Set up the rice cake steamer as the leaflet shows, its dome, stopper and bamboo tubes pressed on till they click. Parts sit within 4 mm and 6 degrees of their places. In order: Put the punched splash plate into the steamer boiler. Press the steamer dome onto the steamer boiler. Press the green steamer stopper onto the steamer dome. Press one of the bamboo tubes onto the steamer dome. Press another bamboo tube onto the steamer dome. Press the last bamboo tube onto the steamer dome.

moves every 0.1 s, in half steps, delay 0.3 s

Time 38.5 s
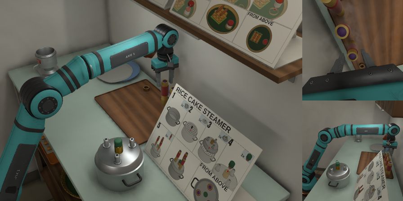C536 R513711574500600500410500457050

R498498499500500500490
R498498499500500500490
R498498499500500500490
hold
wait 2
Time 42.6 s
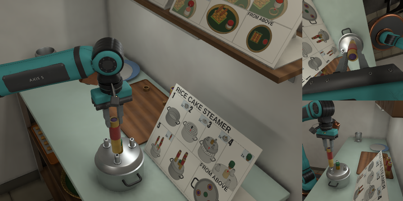C536 R469670456500600500410500457029

hold
R496506500
R496516500
R497528501
R497532501
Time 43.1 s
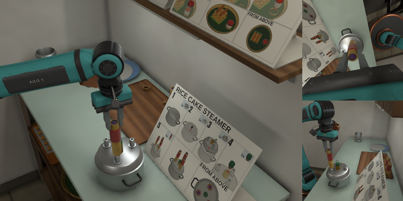C536 R469672456500600500410500457029

R497536501
R498534499
R496534498
R498532499
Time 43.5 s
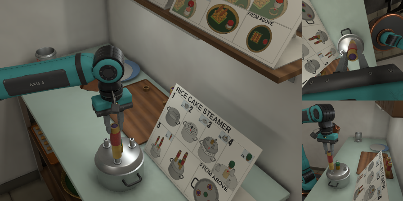C536 R469676456500600500410500457029

R496528500
R497526501
hold
R498522499
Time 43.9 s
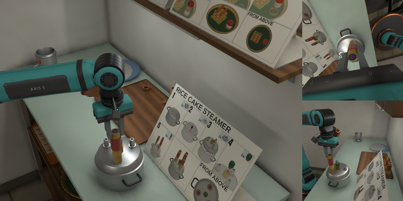C536 R469682456500600500410500457029

hold
hold
hold
hold
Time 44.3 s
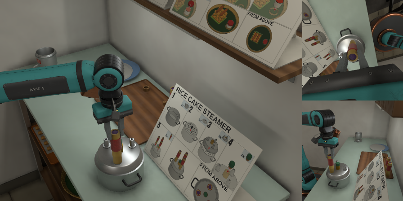C536 R469682456500600500410500457029

R498510499
R498504499
R498498499
R498494499
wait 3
R496494498500500500521
hold
hold
R497496501
